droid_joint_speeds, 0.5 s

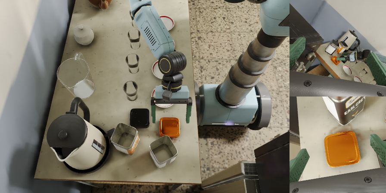R joints 95 99 -116 127 -131 42 45, 391 -439 953, 63 2 -77, 1 -100 -1, 110. L joints 32 35 -10 144 -108 59 31, 364 79 1233, 47 -88 -7, -80 -45 40, 110. Torso joints 319. Camera 667 -494 1711, -43 -5 -90, -3 100 -4

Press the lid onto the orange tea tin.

[-0.10, -0.16, -0.15, -0.15, -0.30, -0.18, 0.29, 0.12, 0.00, 0.00, 0.00, 0.00, 0.00, 0.00, 0.00, 0.00, 0.000]
